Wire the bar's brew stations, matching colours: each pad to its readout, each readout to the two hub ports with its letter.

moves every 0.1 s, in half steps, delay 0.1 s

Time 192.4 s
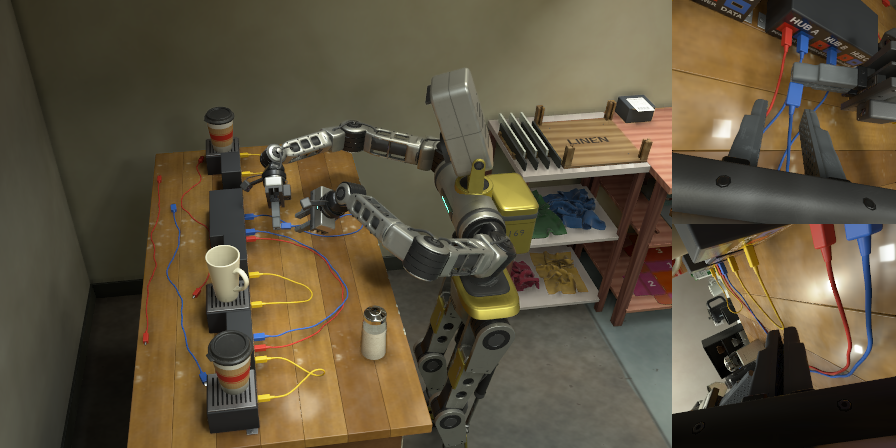C538 R458809639508550414500587550003e510790730 L471800635436567536498451587030e547762556

hold
hold
hold
hold
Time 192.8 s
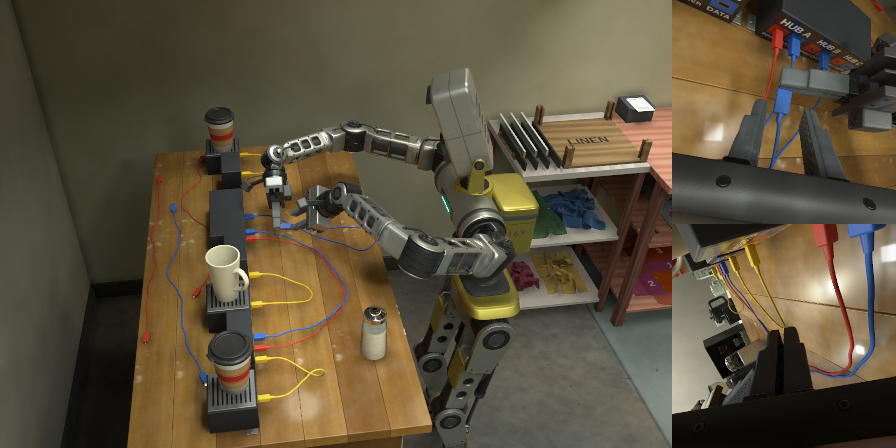C538 R458809639508550414499587550003e510790730 L470801636435566537499450587030e546763557

L495504504
L488512507501500498496
L481522511
L477526514500500500497
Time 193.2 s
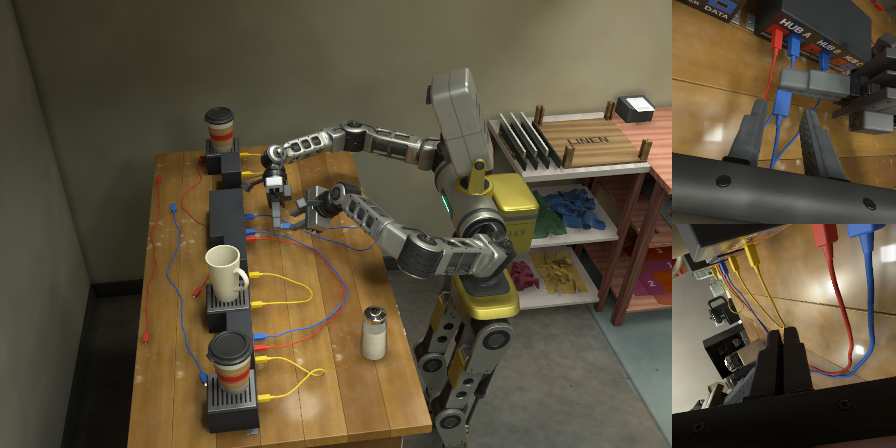C538 R458809639508550414499586550003e510790730 L467803638435567537498450587026e544764558

L481524514
L488518511
L493512507
L495508504
